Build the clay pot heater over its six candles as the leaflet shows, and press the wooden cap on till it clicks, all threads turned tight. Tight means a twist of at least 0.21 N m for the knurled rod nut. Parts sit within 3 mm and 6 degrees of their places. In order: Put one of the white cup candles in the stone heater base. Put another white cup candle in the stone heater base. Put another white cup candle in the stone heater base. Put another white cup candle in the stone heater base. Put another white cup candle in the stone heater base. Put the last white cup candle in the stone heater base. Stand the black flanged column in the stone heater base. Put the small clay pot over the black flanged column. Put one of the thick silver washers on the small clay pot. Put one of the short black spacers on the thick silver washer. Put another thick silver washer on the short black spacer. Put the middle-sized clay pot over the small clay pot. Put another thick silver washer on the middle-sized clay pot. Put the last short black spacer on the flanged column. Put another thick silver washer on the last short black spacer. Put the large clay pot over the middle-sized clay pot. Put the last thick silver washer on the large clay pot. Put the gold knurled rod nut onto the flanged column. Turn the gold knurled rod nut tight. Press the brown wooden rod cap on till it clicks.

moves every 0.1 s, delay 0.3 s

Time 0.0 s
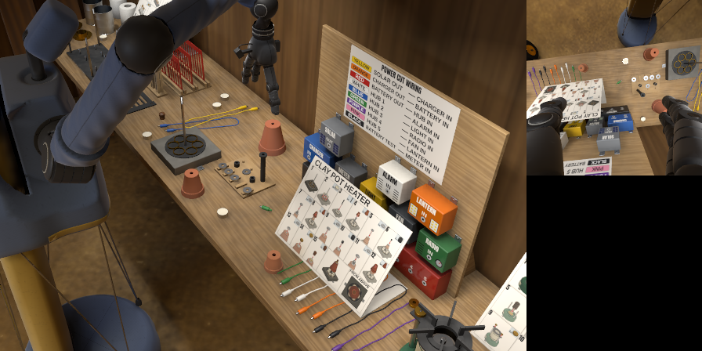C539 R504737634500600499459500591153t500408677i515590678m485590678e441652542

R498499501
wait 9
R498498500
R499498499
R499499496500500499500
R500499493501500498500e496502490
R500499490501499497500e494502487
R501499488502499497500e493502485
R502499486502499497500e491503482
R502500484502499496500e489504479
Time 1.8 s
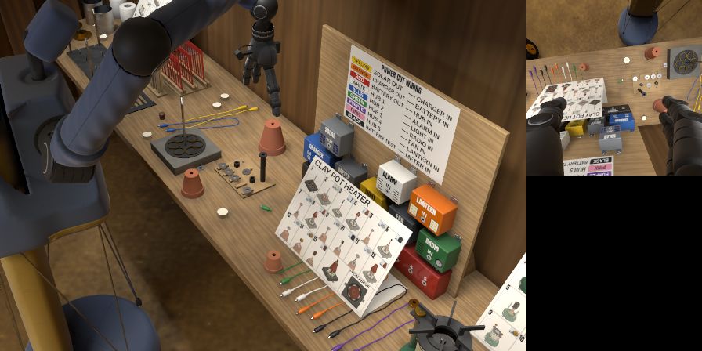C539 R504737631502600500459501591153t500408677i515590678m485590678e438652538

R501501483503499496500e488506476
R501501481503499495500e486507473
R501502479503498495500e485508471
R501503479504498495500e484509470
R500504480505498494500e483511468
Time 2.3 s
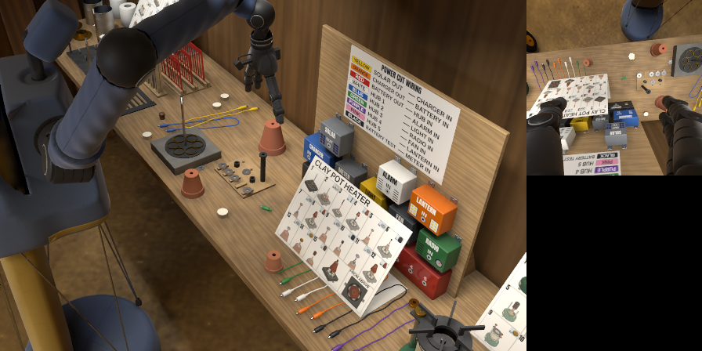C539 R507738622509599505457499590153t500408677i515590678m485590678e431654527

R499505481505498494500e482513467
R498506482505498494500e482515467
R497507483506498494500e482517466
R496508485506497494500e483519465
R495509487507497495500e483522465
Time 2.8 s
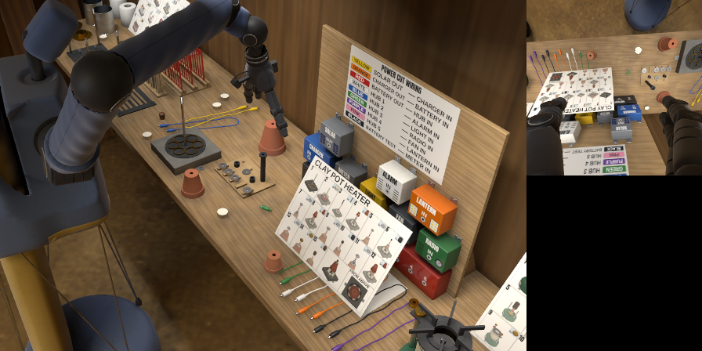C539 R508741611518597514453496588153t500408677i515590678m485590678e422659511

R494509491507497495500e484523466
R493509494508497494500e484524468
R492509496508496494500e486526468
R490510498508496495500e488528469
R490510501508496495500e489528471
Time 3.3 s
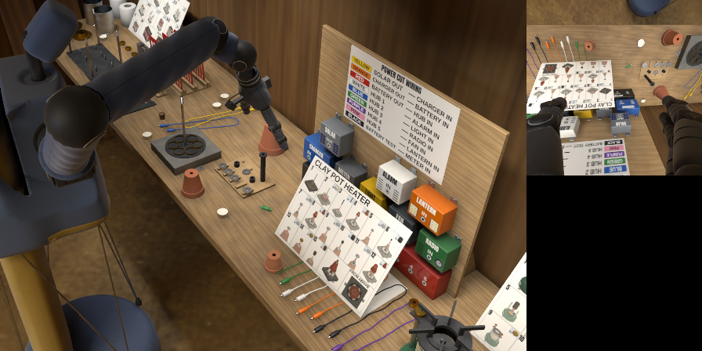C539 R506746605526592528447489584153t500408677i515590678m485590678e412669494

R489509504508497496500e490528473
R489507506508497496500e491529475
R489506507508496496500e492529476
R488506509508496496500e494529478
R488505509507497497500e496527480
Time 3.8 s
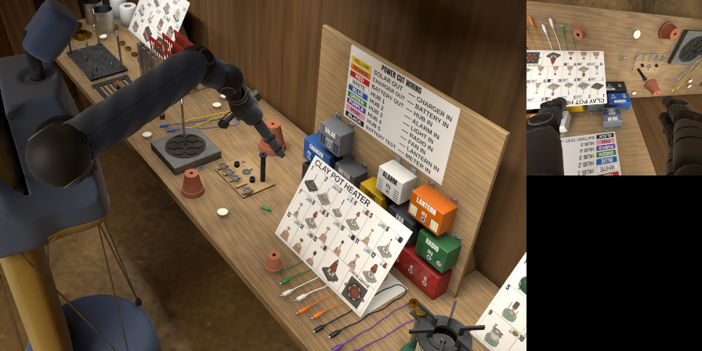C539 R502752606531585543441482578153t500408677i515590678m485590678e406681481

R488504510507497497500e497526482
R489503510507497497500e497525484
R490503509506497498500e498523486
R491501508505497498500e498520489
R492500507504498498500
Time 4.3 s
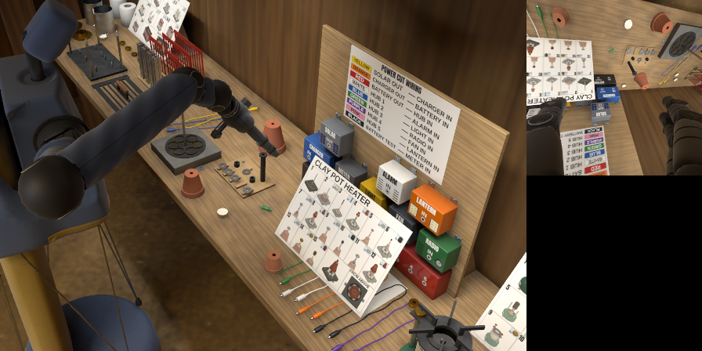C539 R496755611533576556435476572153t500408677i515590678m485590678e403692472

R493500506503499499500
R495500505502499499500
R496499503
Re498505497
R498498501
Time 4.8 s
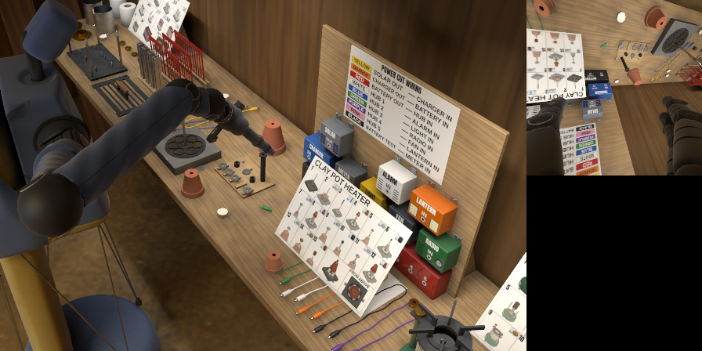C539 R493756614533571562432473568153t500408677i515590678m485590678e403699469

hold
hold
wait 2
R498498501
R497497502
R497497502
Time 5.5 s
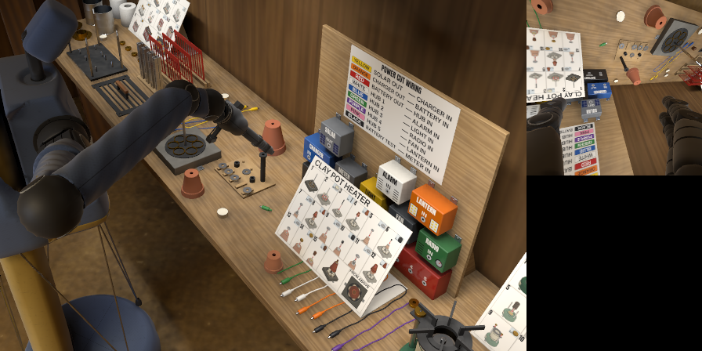C539 R493756614533571562432473568153t500408677i515590678m485590678e403699469

hold
hold
hold
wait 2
R498499500501500500500
R499499499501500501500
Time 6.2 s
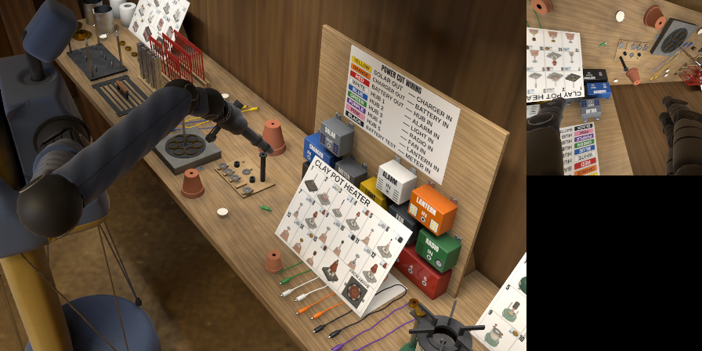C539 R493755614533571562432473568153t500408677i515590678m485590678e403698469

R500500498501500501500
R500500499501501501500
R500501499502501501500
R500501498502501501500
R501501497503501501500
R501502497503501502500
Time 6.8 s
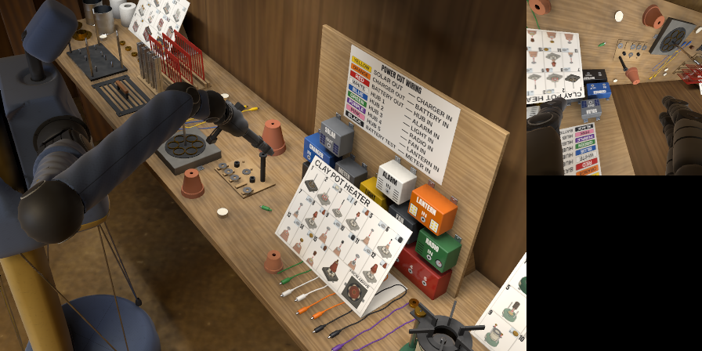C539 R493756613532570564433470567153t500408677i515590678m485590678e403702467

R501503497503501502500
R501503498503501502500e503522491
R501503498503501502500
R501504498503501502500e504525492
R502505499504501503500e505528492
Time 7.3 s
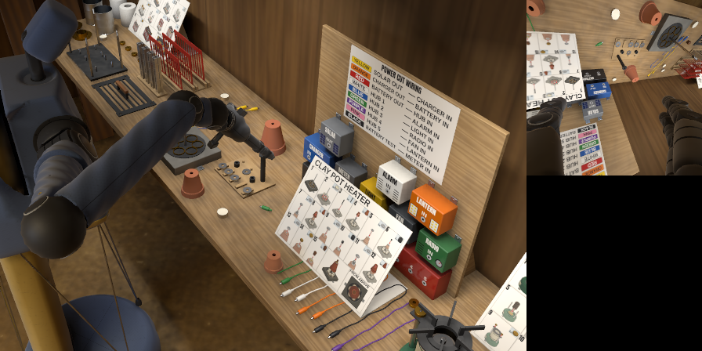C539 R494758611531567567435464567153t500408677i515590678m485590678e405711463

R502506500504500503500e506528492
R502506501504500503500e507527493
R501506503504500503500e508527494
R501507504504500504500e509528495
R501507505504500504500e509527496
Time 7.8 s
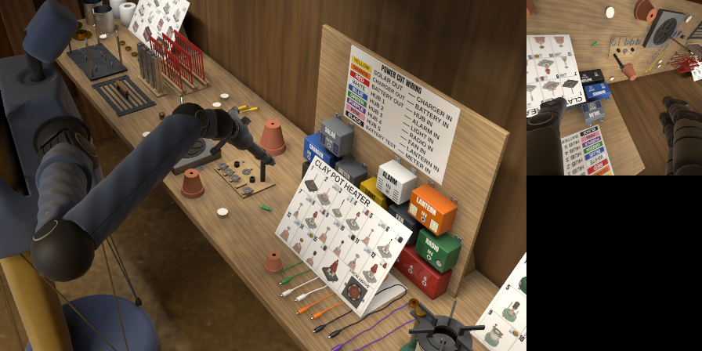C539 R496761610528564572437456564153t500408677i515590678m485590678e409724459

R501508507504499504500e510526497
R500508509504499504500e511526498
R500509511504499504500e512525500
R500508513504498504500e513523501
R499509514503498504500e515524502
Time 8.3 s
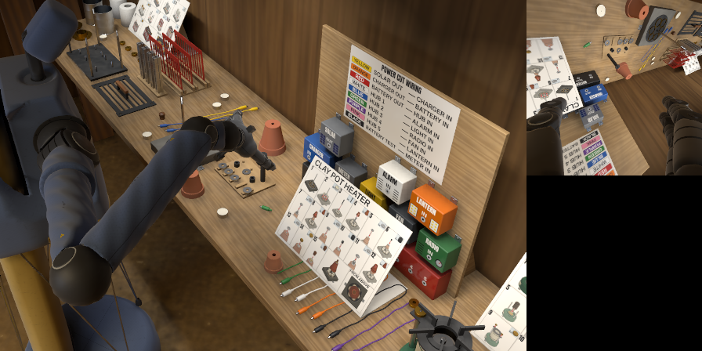C539 R497766612523560577441446560153t500408677i515590678m485590678e416740458

R499509516503497504500e517523504
R498508519503497504500e518520506
R497508520503496504500e518518506
R496509522503496504500e518517508
R495508523503496504500e520516509
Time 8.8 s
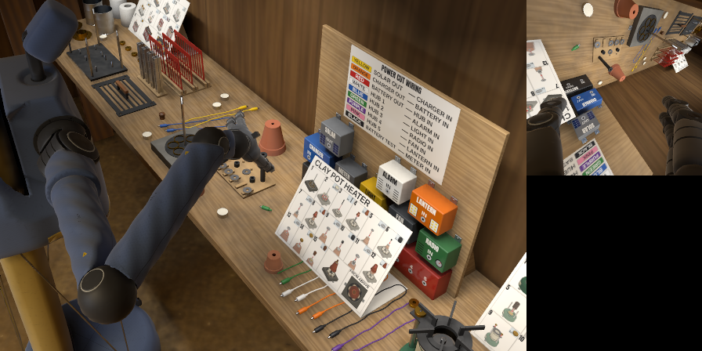C539 R497771619515556582443437553153t500408677i515590678m485590678e428755461

R494508525502495504500e521517511
R493507526501495504500e523513512
R492506528501495504500e525512514
R491506528500494503500e525510516
R490507529500494503500e526509517
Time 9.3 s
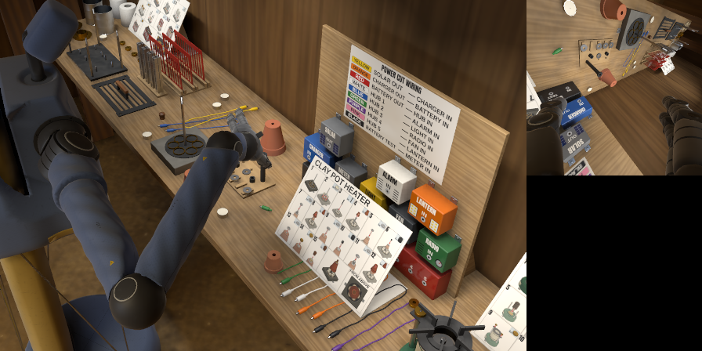C539 R495776631504552585444431545153t500408677i515590678m485590678e442765468

R490505530500494503500e526505518
R488505530499494503500e527504520
R487504530498493502500e526502522
R486505529498493502500e526501522
R486505528498494502500e524499521
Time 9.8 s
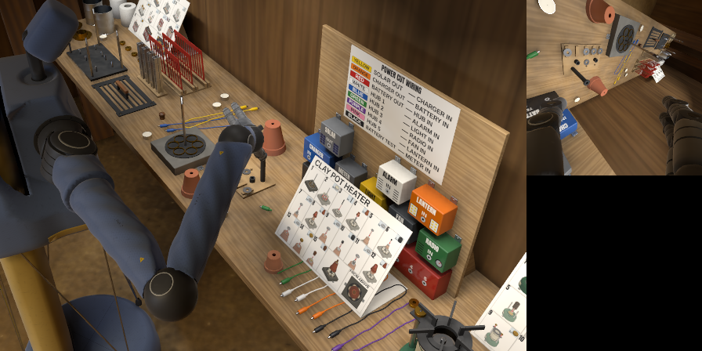C539 R491781646492552585444427539153t500408677i515590678m485590678e458770479

R485505528497494501500e525496523
R485504527496493501500e523493525
R485504526496493500500e524490524
R484504525496494500500e522490523
R484504524495494500500e521488525
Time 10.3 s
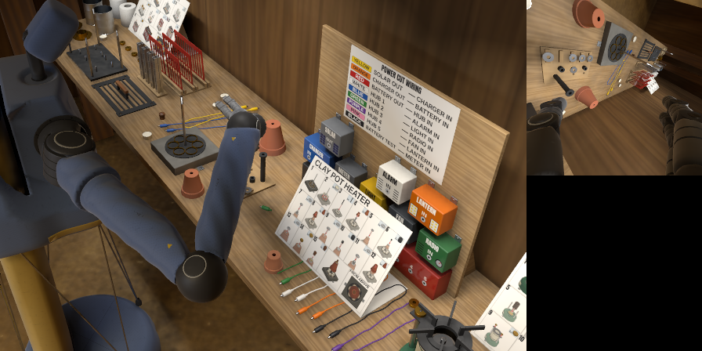C539 R484784662479555581442427535153t500408677i515590678m485590678e474768494

R484505522495494499500e518485525
R485504521495495499500e517486525
R485504520495495499500e516483523
R486507518494495499500e515484524
R487504516494496498500e513481522
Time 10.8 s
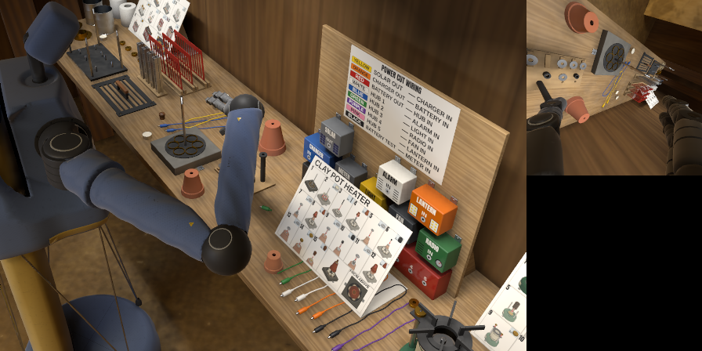C539 R476787674470562573438429534153t500408677i515590678m485590678e485761509

R487505515494496498500e512481522
R488505513494496498500e511483521
R489505512494496498500e510483520
R490505511494497498500e508481519
R491505509495497497500e505480517
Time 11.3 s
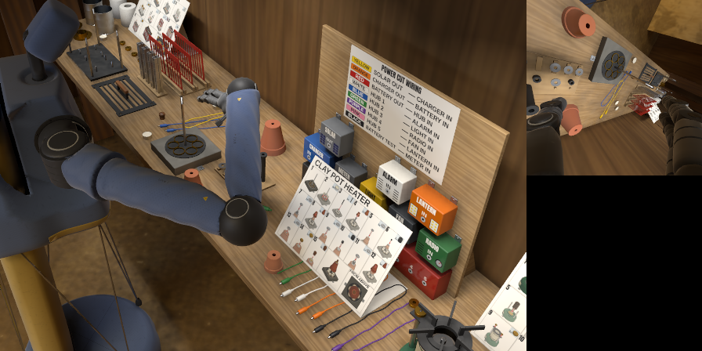C539 R470791683466569563434434536153t500408677i515590678m485590678e493751522

R491504508495497497500e505482515
R492504507495497497500e504482517
R494504506495498498500e503483514
R494503505495498498500e503485513
R495503504495499498500e502486513
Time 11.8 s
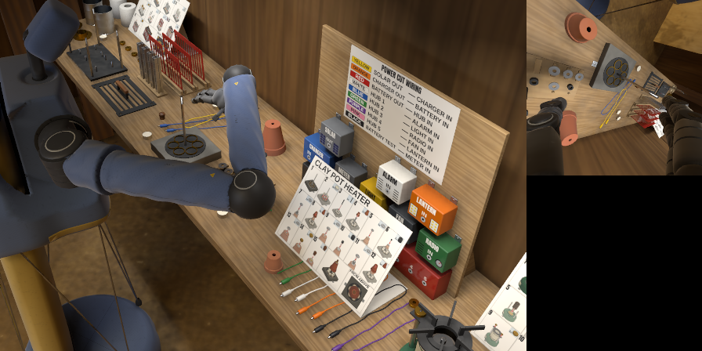C539 R465795687465577554429441538153t500408677i515590678m485590678e497740533

R495503504496499497500e501486512
R496503503496499498500e501488510
R497501503497499498500e500489509
R497502502497499498500
R497502502497499498500
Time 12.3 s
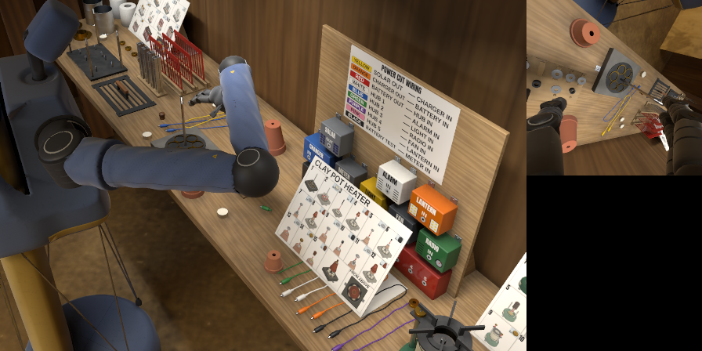C539 R463797689467582547426447540153t500408677i515590678m485590678e498731541

Re499493504
R497500502498499499500
R497500501
hold
hold
